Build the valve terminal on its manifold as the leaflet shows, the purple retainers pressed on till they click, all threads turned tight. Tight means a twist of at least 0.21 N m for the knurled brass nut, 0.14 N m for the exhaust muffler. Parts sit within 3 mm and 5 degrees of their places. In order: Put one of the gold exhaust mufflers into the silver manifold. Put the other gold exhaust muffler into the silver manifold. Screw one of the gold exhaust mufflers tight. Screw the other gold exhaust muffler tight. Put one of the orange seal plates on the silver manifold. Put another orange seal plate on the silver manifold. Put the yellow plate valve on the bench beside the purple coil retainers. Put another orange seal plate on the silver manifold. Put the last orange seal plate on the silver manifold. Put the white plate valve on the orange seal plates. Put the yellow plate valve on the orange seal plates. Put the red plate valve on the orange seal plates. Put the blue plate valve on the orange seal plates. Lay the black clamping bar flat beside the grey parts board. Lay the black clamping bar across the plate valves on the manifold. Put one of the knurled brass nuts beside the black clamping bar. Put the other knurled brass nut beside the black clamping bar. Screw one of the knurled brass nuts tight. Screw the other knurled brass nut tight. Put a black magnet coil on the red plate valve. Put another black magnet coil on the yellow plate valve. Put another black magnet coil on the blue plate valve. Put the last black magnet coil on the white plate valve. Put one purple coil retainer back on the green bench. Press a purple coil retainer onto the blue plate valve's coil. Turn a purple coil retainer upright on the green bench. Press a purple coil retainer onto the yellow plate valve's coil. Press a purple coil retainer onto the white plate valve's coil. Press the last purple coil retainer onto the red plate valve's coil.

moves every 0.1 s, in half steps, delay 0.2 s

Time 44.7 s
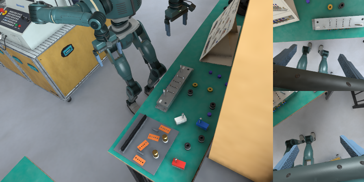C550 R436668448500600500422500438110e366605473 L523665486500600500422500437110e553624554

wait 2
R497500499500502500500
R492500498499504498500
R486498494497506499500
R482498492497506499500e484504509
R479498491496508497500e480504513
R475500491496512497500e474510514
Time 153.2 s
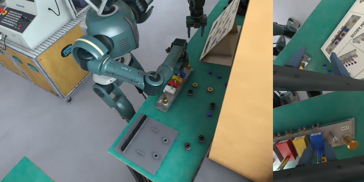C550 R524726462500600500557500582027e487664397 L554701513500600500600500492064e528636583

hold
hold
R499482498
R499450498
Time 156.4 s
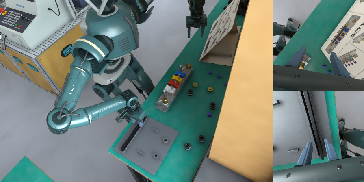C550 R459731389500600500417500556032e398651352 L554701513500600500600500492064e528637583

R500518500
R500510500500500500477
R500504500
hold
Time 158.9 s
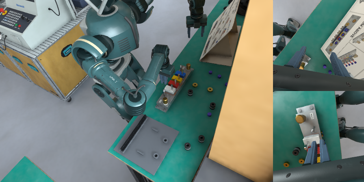C550 R501712440499600499418500557009e471657372 L554701513500600500600500492064e528637583

R558510569
R534508538
R514504513
hold
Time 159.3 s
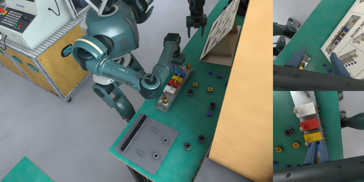C550 R516713458499600499418500557009e485658390 L554701513500600500600500492064e528637583

hold
hold
hold
R482496475
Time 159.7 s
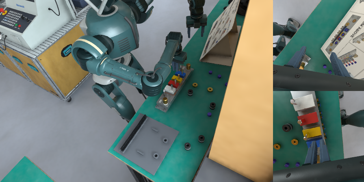C550 R518713460500600500417500556009e486658392 L554701513500600500600500492064e528637583

R462490450
R440490423
R427496410
R420500402
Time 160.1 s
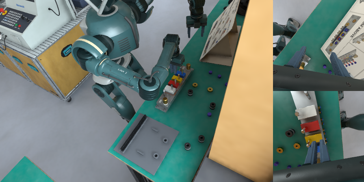C550 R513712453500600500417500556009e483658386 L554701513500600500600500492064e528637583

R418502399
R417502397
R417502397501500502515
R418500399
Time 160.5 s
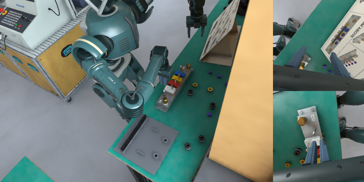C550 R496712433501600500418500557009e467657367 L554701513500600500600500492064e528637583

R418500399
R422500397498498501500
R424502393
R428502391
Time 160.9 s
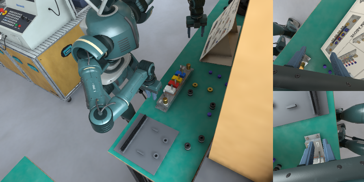C550 R479712412500600501417500556024e438654352 L554701513500600500600500492064e528637583

R429504393
R424518405
R421538420
R438560445
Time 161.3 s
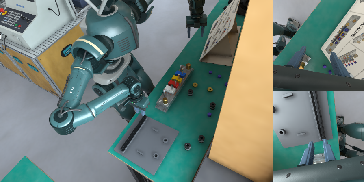C550 R464712390500600500417500556024e404649351 L554701513500600500600500492064e528637583

R465570469
R486550487
hold
hold
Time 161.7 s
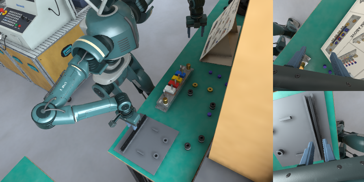C550 R453725380500600500417500556024e386646356 L554701513500600500600500492064e528637583

hold
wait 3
R503500501
hold
hold
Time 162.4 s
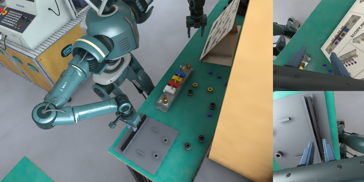C550 R453725380500600500417500556024e386646356 L554701513500600500600500492064e528637583

hold
R500524500500502500500
R498546501
R496548502
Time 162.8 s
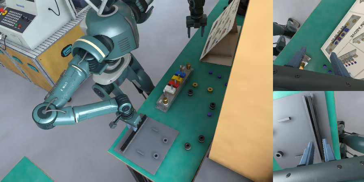C550 R454725380500600500417500556024e386646356 L554701513500600500600500492064e528637583

R498534501
R500522500
R499514498500500500476
R500508500
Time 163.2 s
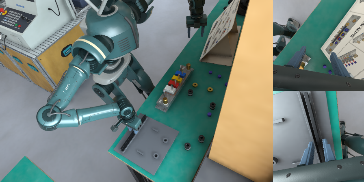C550 R453734380500600500417500556024e389648355 L554701513500600500600500492064e528637583

hold
hold
hold
hold
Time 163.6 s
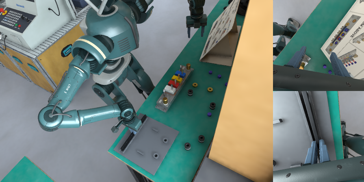C550 R453736380500600500418500557008e390649355 L554701513500600500600500492064e528637583

R500496500
R500484500
R503468501500502500500
R515456503500510500500
R528452505500524500500
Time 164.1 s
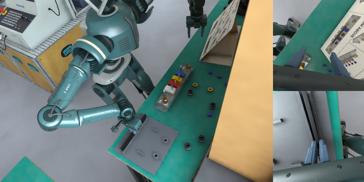C550 R453734380500600500417500556008e389649355 L554701513500600500600500492064e528637583

R539462509500544500500
R544474510500562500500e549506485
R546484509500572500500
R548488508500574500500
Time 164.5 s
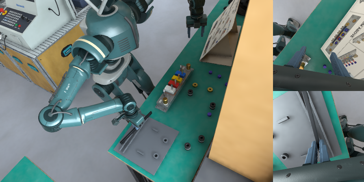C550 R459726381500600500433500574008e392648354 L554701513500600500600500492064e528637583

R547492511502576499500
R547494511500574500500
R548496513502574499500
R551498514504574498500
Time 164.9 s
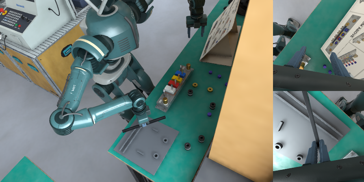C550 R469724383500600500480500598008e402651351 L554701513500600500600500492064e528637583

R554502516512572496500e545512499
R561504520521568493500e531510499
R568510525535558486500e512510501
R573514531546544475500
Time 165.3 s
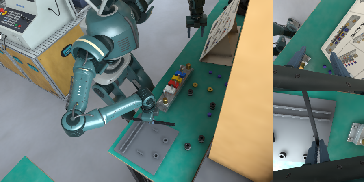C550 R480724387502600505532494595008e412654350 L554701513500600500600500492064e528637583

R573522534552524470500
R565526533550510466500
R551530527538502473500
R533530519522500481500
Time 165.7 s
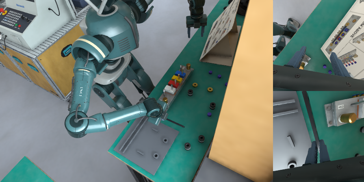C550 R495728393522591535551459575008e414657351 L554701513500600500600500492064e528636583

R516520512510500490500
hold
hold
hold
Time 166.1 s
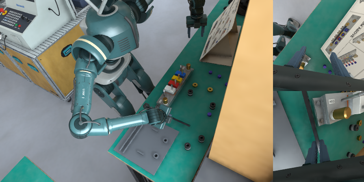C550 R501733397532582547547443568008e415663352 L554701513500600500600500492064e528636583

hold
hold
hold
R498498501
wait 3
R500510500
R500518500
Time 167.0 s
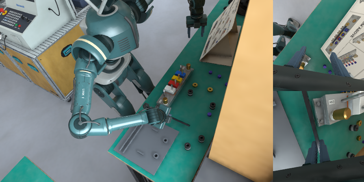C550 R500733397532582547546443568008e414663352 L554701513500600500600500492064e528636583

R500520500
R500512500
R500506500
R500504500500500500510
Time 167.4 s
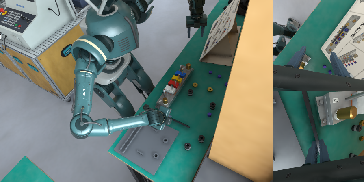C550 R500737397532582547546443568008e415664352 L554701513500600500600500492064e528636583

R500502500500500500508
hold
hold
hold
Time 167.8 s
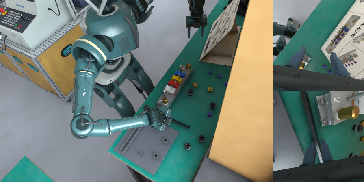C550 R500737397532582547546443568016e415664352 L554701513500600500600500492064e528636583

R498500496
R495500496
R494498494
R494498494
R496496493
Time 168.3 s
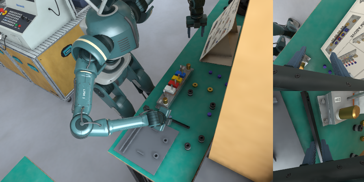C550 R500737396532582547546443568016e415664352 L554701513500600500600500492064e528636583

R494494489
R491482487
R492470486496500502500
R512472489475498518500
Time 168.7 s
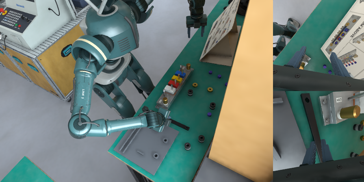C550 R499736394532582547546443568016e413663352 L554701513500600500600500492064e528636583

R533482489449498536518
R551484489433500548500e653486506
R551482484430502547500e666478522
R533484489453502530500e613486523
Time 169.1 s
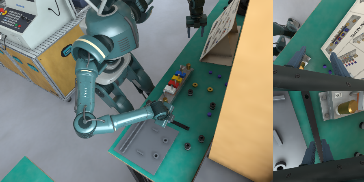C550 R502731392517595527553468579023e420661351 L554701513500600500600500492064e528636583

R513492495e545492512
Re508498502
R500500500498500501500
hold
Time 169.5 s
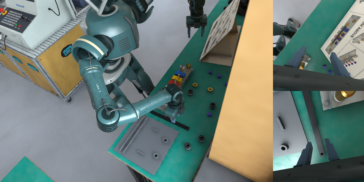C550 R508729390500600501556500583034e443658355 L554701513500600500600500492064e528636583

hold
hold
R499530498
R500554496
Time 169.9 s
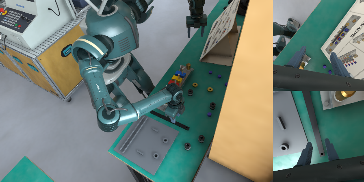C550 R508729390500600500556500583034e444658355 L554701513500600500600500492064e528636583

R498554496
R501534497
R500518500
R500510500499500498476
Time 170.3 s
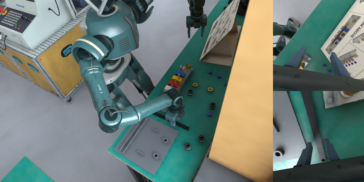C550 R508738390499600500556500583034e444662356 L554701513500600500600500492064e528636583

hold
R500502500
hold
R500496500500498500500
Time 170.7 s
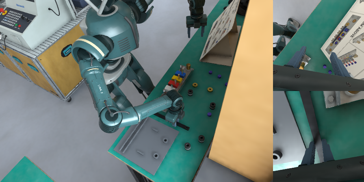C550 R508740390500600500556500583018e444663356 L554701513500600500600500492064e528636583

R500470500500492500500
R501436502500484500500
R501400506500470500500
R500382513501458502500
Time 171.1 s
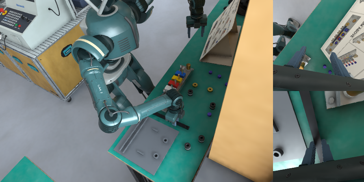C550 R508736389500600499553500585018e444662356 L554701513500600500600500492064e528637583

R503374523501450502500
R506378540501448502500
R509398568500444500500e542450511
R513424591500442500500
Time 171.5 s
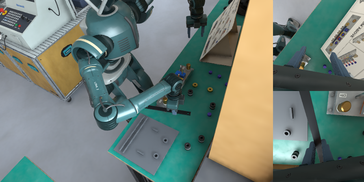C550 R508712393500600500525500597018e444652354 L554701513500600500600500492064e528636583

R515458612499442503500
R516484623501442502500
R517498629500442500500
R517500629500442500500
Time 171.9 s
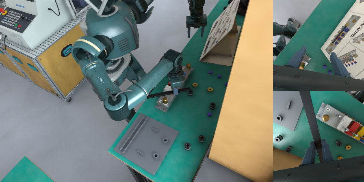C550 R511699413500600500484500599018e455645358 L554701513500600500600500492064e528637583

R517500629500444500500
R518504627501444502500
R517520620500446500500
R515542608500450500500
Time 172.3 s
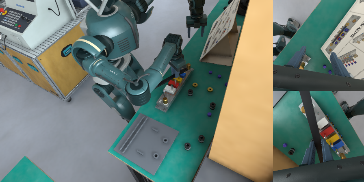C550 R515699439500600500446500584018e474645373 L554701513500600500600500492064e528637583

R509564577502458499500
R507572542502468499500
R503550514500482500500
hold
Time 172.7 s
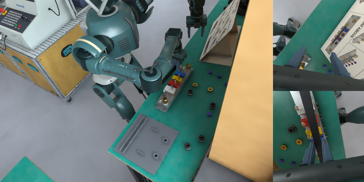C550 R517709459500600500421500561018e486649389 L554701513500600500600500492064e528637583

hold
R499498498500500500500
hold
R500502500
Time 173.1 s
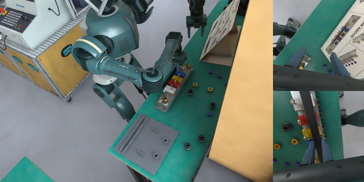C550 R518713460500600500417500556018e487653391 L554701513500600500600500492064e528637583

R499510498
R498518496
R500518496
R499514498
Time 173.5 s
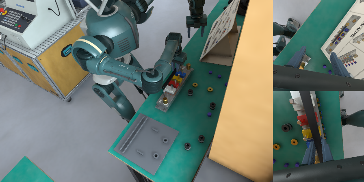C550 R517715460500600500417500556018e487653391 L554701513500600500600500492064e528637583

R498508501
R496504502
R500502500
R505504497
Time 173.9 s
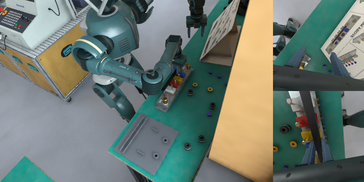C550 R517718460500600500417500556018e487655391 L554701513500600500600500492064e528637583

R504506498
R500506500
R500504500
hold
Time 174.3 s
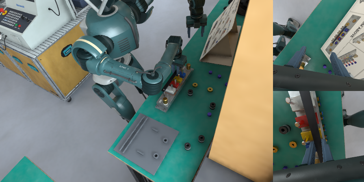C550 R517719459500600500417500556018e487655391 L554701513500600500600500492064e528637583

hold
R502504499508500514500
R504508498515500524500
R503510496513500520500
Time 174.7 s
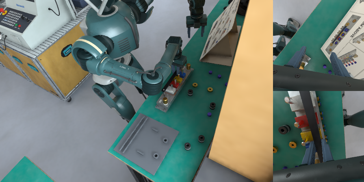C550 R517719460499600500417499556018e487656391 L554701513500600500600500492064e528637583

R504510495
R503506496
R502504499
R500502500
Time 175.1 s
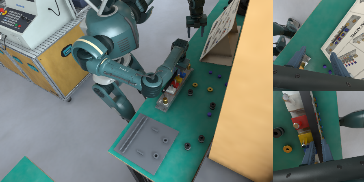C550 R517721460487599508418485556018e486659391 L554701513500600500600500492064e528637583

R498500501498500496500
R498500501494500492500
R499502498490500485500
R502502499490500485500
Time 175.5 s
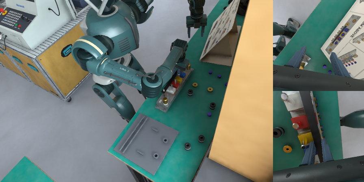C550 R517722460490599507418487556018e486659391 L554701513500600500600500492064e528637583

R502502499491500487500
R500504500
R500504500
hold
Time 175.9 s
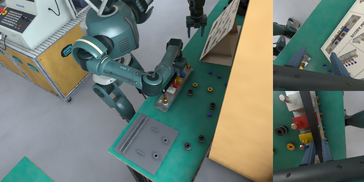C550 R517723460500600500417500556018e486658391 L554701513500600500600500492064e528637583

R500502500498500501500
hold
hold
R499504498500500500510
R499504498500500500506
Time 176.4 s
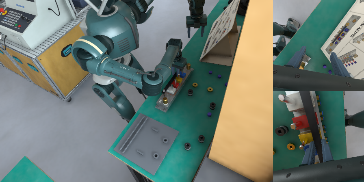C550 R517723460500600500417500556018e486657392 L554701513500600500600500492064e528637583

hold
hold
R500486500
R500456500
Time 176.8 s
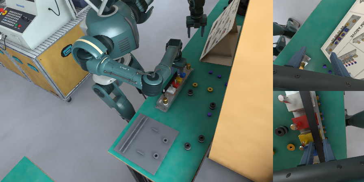C550 R517723459500600500417500556024e486658391 L554701513500600500600500492064e528637583

R515432494500488500500
R542426482500468500500
R574446469500446500522
R598482459500426500500
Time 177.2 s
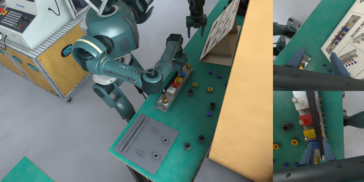C550 R519714459500600500414500551024e487654391 L554701513500600500600500492064e528637583

R596530460500416500500
R579574465500412500500
R549598478499418498500
R526602488499432498500
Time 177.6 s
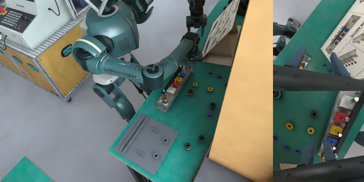C550 R538713451499600500400499502024e488650393 L554701513500600500600500492064e528637583

R509578495499454498500
R502540499499478498500
hold
hold
